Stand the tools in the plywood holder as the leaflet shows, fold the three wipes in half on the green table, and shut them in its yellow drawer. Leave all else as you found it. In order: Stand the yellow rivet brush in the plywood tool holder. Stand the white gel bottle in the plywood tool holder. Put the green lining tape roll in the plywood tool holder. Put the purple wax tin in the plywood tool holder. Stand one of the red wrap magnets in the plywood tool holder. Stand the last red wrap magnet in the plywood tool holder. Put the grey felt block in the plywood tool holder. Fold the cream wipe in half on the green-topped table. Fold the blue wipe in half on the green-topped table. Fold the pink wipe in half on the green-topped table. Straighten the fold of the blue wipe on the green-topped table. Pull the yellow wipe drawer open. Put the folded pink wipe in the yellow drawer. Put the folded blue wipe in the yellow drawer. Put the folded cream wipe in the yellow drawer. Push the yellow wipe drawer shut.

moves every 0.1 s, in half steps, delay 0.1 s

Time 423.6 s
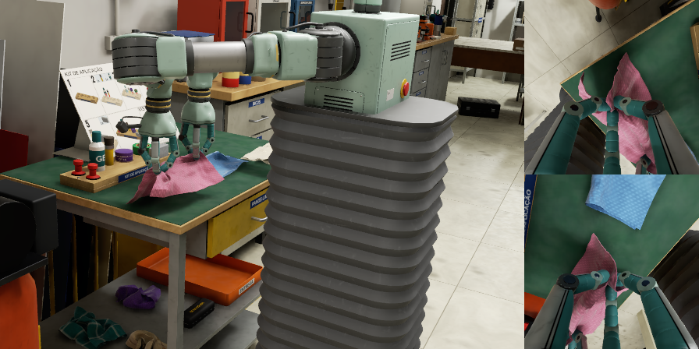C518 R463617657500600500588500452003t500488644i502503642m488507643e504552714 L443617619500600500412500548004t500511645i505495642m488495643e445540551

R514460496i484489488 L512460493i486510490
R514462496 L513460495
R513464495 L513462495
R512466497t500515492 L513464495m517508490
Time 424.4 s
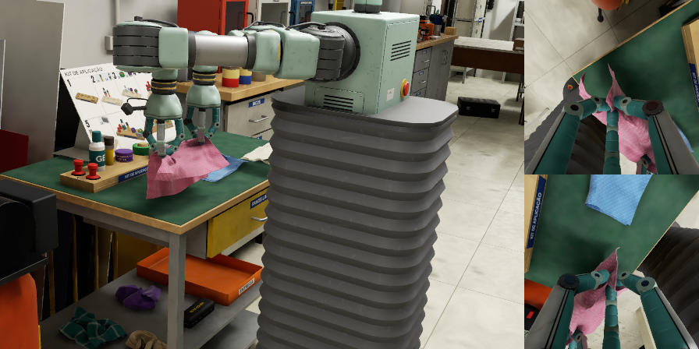C518 R467605655500600500588500452003t500488645i502503643m488506644e504545715 L446606617500600500412500548004t500511645i505495642m488495643e446534548

R504490500m519490488 L506488499
hold
hold
hold
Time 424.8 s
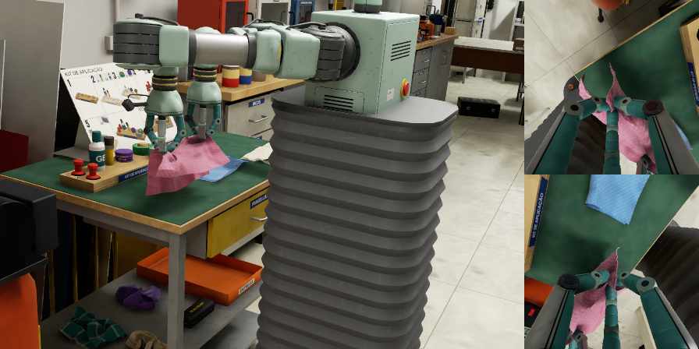C518 R467604655500600500588500452003t500488645i502503643m488506644e504543715 L446604617500600500412500548004t500511645i505496642m488495643e446533548

hold
hold
hold
hold
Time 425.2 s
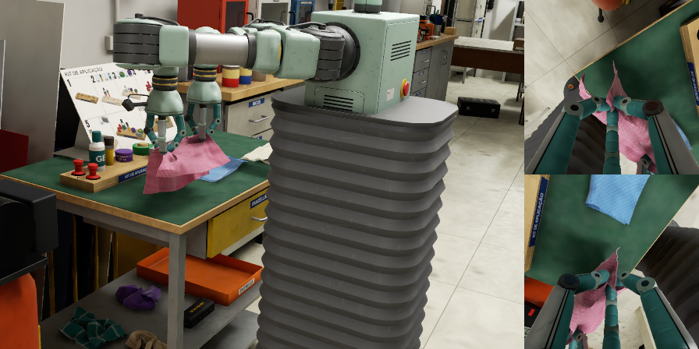C518 R467603655500600500588500452003t500488645i502503643m488506644e504543715 L447604617500600500412500548004t500511645i505496642m488495643e446533547

hold
hold
hold
hold
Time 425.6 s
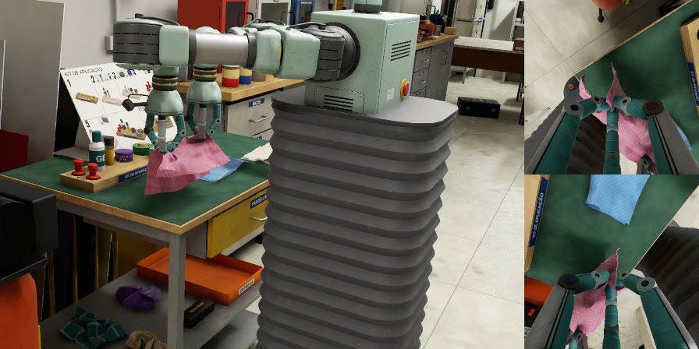C518 R467603655500600500588500452003t500488645i502503643m488506644e504543715 L447604617500600500412500548004t500511645i505496642m488495643e446533547

hold
hold
hold
R507498500 L506498499
R512498500 L510498497
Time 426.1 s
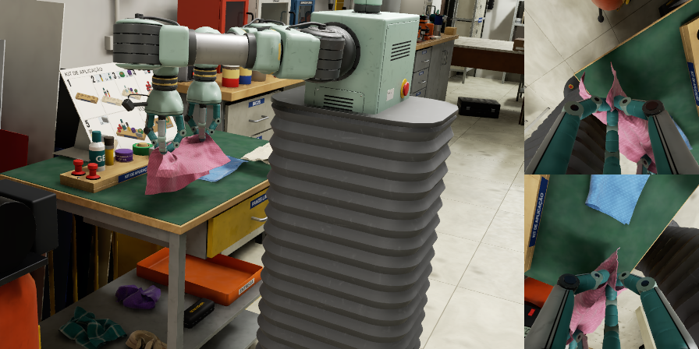C518 R467603655500600500588500452003t500488645i502503643m488506644e504543715 L447604617500600500412500548004t500511645i505496642m488495643e446533547

R517498497 L516498495
R523500496 L521498492
R528500493 L527498491
R533500493 L531498489
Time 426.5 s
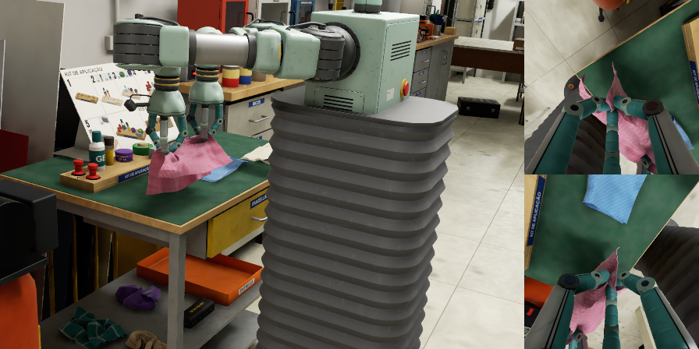C518 R469603654500600500588500452003t500488645i502503643m488506644e504544716 L449604616500600500412500548004t500511645i505496642m488495643e446533547

R536498491 L535498489
R540498489 L539498487
R541498488 L541498488
R543500487 L543498487
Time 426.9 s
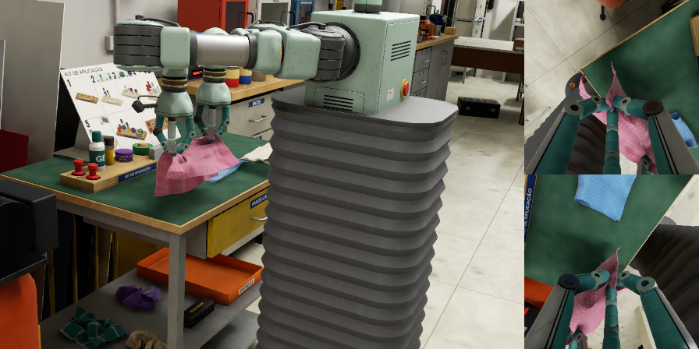C518 R475603652500600500588500452003t500488645i502503643m488506644e504544716 L454604614500600500412500548004t500511645i505496642m488495643e447534545

R543500487 L543496487e501494495
R543500487e502516499 L540498486e502496496
R541500488 L540498486
R540504489 L539504487
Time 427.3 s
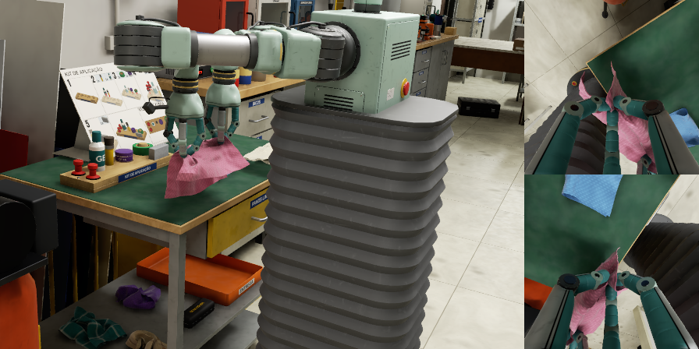C518 R480604650500600500588500452003t500488645i502503643m488506644e504545716 L460603612500600500412500548004t500511645i505496642m488495643e447533544

R533514490 L533514490
R524524493 L524524493
R513532499 L511532498
R500534504 L499534503
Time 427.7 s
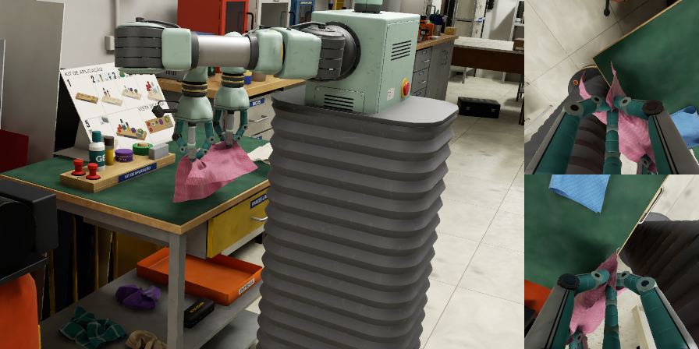C518 R485606649500600500588500452003t500488645i502503643m488506644e505548716 L465606610500600500412500548004t500511645i505496642m488495643e447535544

R492534509 L489534509
R484532512 L484532512
R480530514 L480528514
R478528515 L477526513
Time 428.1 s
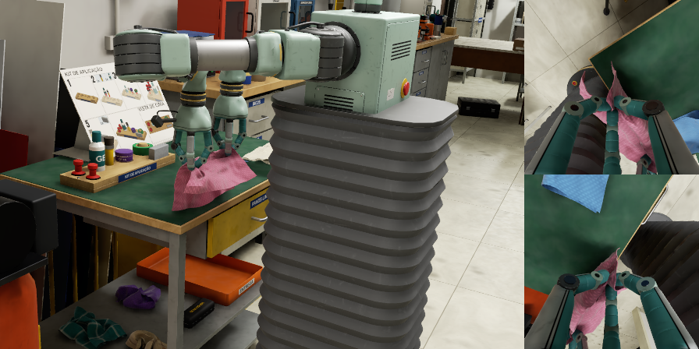C518 R484612650500600500588500452003t500488645i502503643m488506644e506552716 L463612612500600500412500548004t500511645i505496642m488495643e446539545

R477528516 L476526514
R477526516 L476526514
R477526516 L474526515
R475526517 L474526515
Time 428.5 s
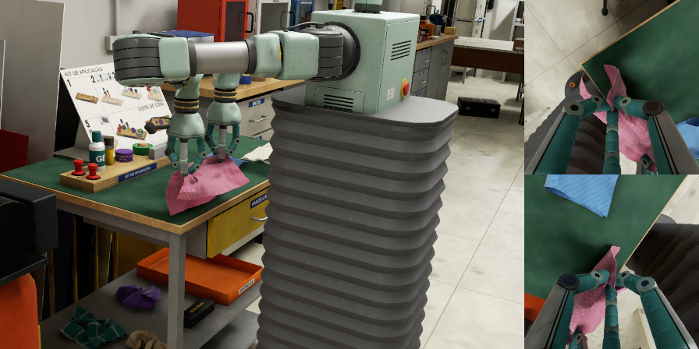C518 R480617652500600500588500452003t500488645i502503643m488506644e506555717 L459617614500600500412500548004t500511645i505496642m488495643e446541547

R475528517 L476526514
R475528517 L476526514
R477528516 L476526514
R477526516 L476526514
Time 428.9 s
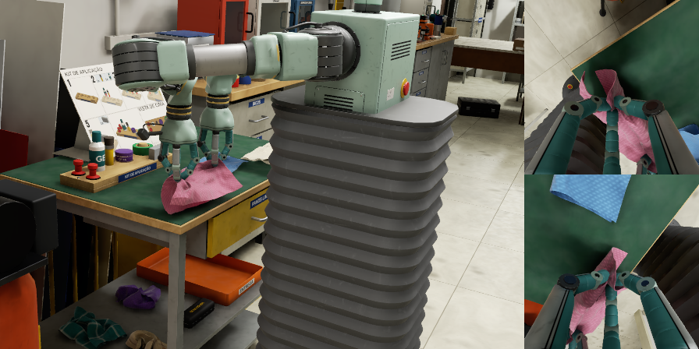C518 R475621654500600500588500452003t500488645i502503643m488506644e507556717 L455621616500600500412500548004t500511645i505496642m488495643e445543549

R477526516 L477526516
R475526517 L476526514
R477526516 L474524515
R477526516 L474524515
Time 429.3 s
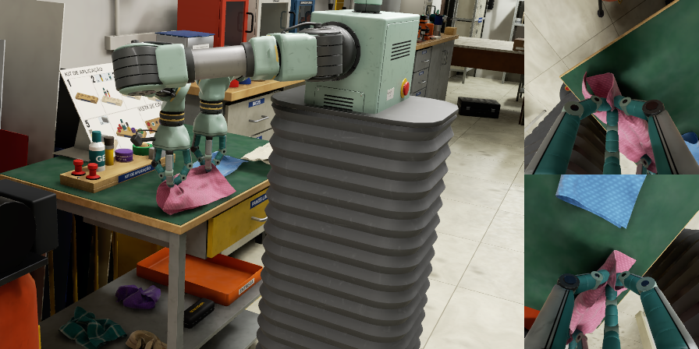C518 R471625656500600500588500452003t500488645i502503643m488506644e507558716 L451625618500600500412500548004t500511645i505496642m488495643e445545551

R475526517 L475524517
R474524519 L472522516
R472520519 L471520517
R472518519 L471516517
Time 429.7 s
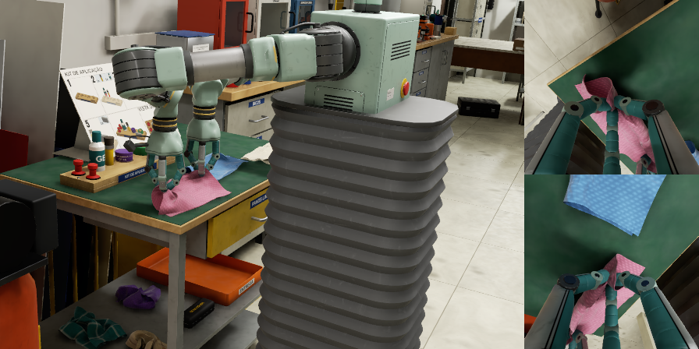C518 R467630659500600500588500452003t500488645i502503643m488506644e507560715 L446630621500600500412500548004t500511645i505496642m488495643e444548554

R472516519 L469514518
R470514520 L469514518
R470514520 L469512518
R470514520 L469512518
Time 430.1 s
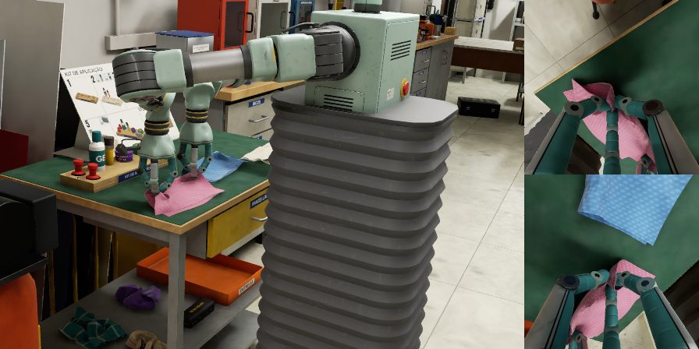C518 R461633662500600500588500452003t500488645i502503643m488506644e507561714 L441633624500600500412500548004t500511645i505496642m488495643e444549558

R470512520 L469510518
R472510519 L471510517
R475508517 L474508515
R480506514 L479506512
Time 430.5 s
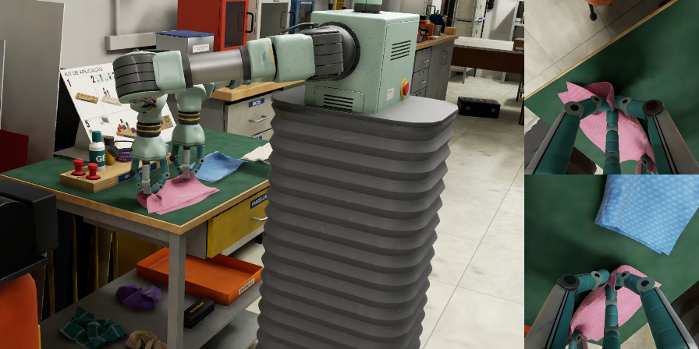C518 R456635665500600500588500452003t500488645i502503643m488506644e506562712 L435635627500600500412500548004t500511645i505496642m488495643e443551561

R485504511 L484504509
R491502508 L491502508
hold
R500500504 L499498503
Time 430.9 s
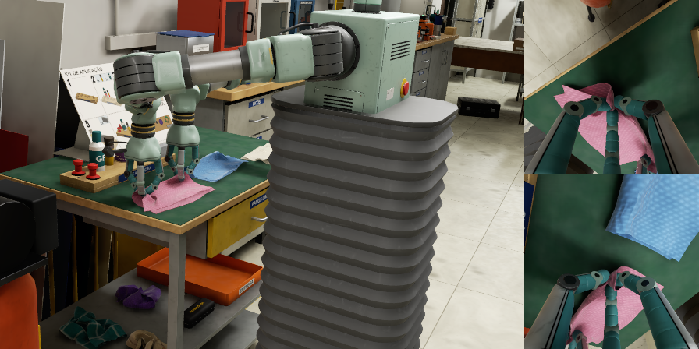C518 R452636666500600500588500452003t500488645i502503643m488506644e506562711 L432636628500600500412500548004t500511645i505496642m488495643e443551563

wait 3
Rm518490489
Rt500507495i493495493m511494493 Lt500493495i494505495m509504495
Rt500493500i510505501m497502500 Lt500508500i509496502m496496501
Rt500483502i522512504m487508503 Lt500518502i520490505m486491504
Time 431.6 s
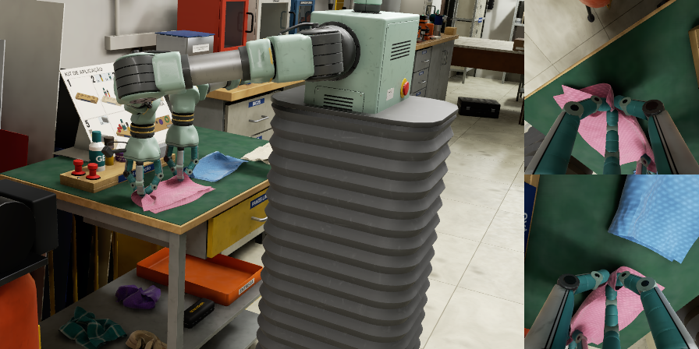C518 R452636667500600500588500452003t500488645i502503643m488506644e506562711 L432636629500600500412500548004t500511645i505496642m488495643e443551564

Rt500481502i525514504m484510503 Lt500520502i522488505m484490504
R502496499t500487502i518510503m487508503 Lt500514502i516491503
Rt500495501i508504501m494504501 Lt500505501i507496501m494497501
hold
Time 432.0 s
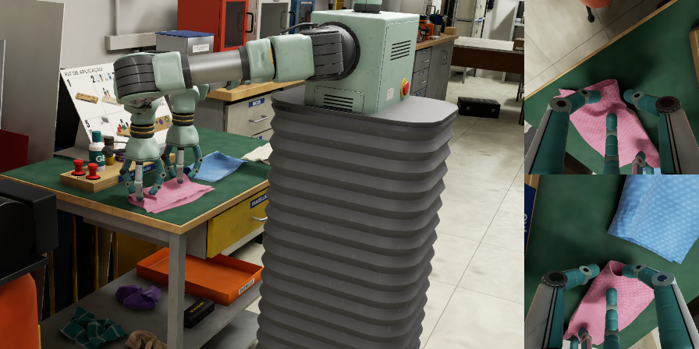C518 R452636667500600500588500452042t500470646i525514646m475515646e506562711 L431636629500600500412500548042t500530646i525485647m475486646e443551564

Lt500499500
Rt500501500
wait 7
R504494502 L502494499
R505490504 L501490497
R507484508 L499484494
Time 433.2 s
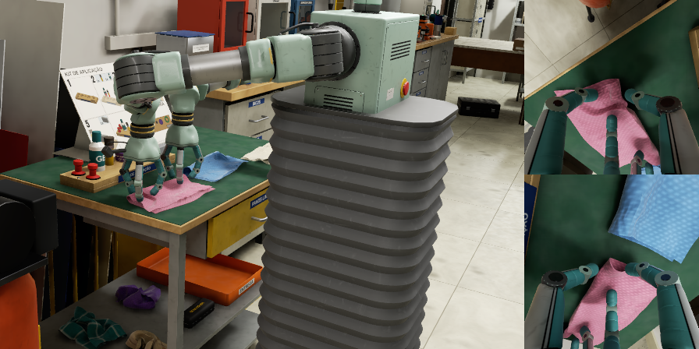C518 R452636667500600500588500452045t500470647i527515647m474516647e505562711 L431636629500600500412500548045t500530647i526484647m473485647e443551564

R509480508 L499480491
R513474506 L503474489
R516470504 L506470487
R520468502 L511468487
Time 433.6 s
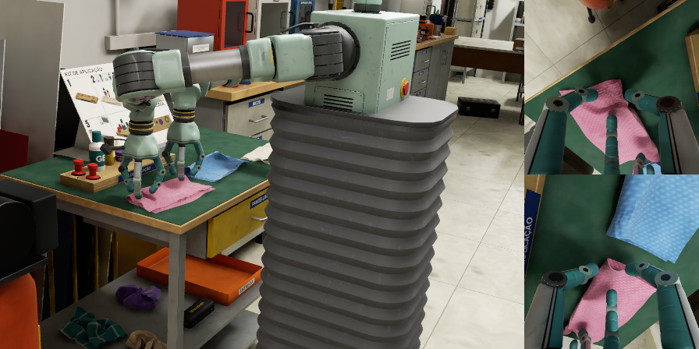C518 R453634668500600500588500452045t500470647i527515647m474516647e506560713 L431634627500600500412500548045t500530647i526484647m473485647e443550562

R522470499 L514470485
R521474497 L517474486
R520478495 L516476488
R516482495 L514480492
